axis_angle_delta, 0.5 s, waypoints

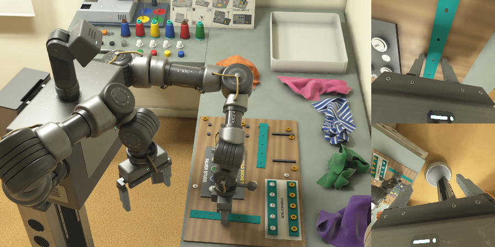R 372 -212 456, 0 0 -100, -50 -86 0, 110. L 474 125 21, 0 0 -100, 21 -98 0, 44. Base. Camera 790 -994 1452, -28 70 -66, 94 35 -3

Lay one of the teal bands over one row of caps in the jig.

right position: 0.0 0.0 0.0
left position: 0.0 0.0 0.2; gripper: 2.8
base: 0.0 0.0 0.0
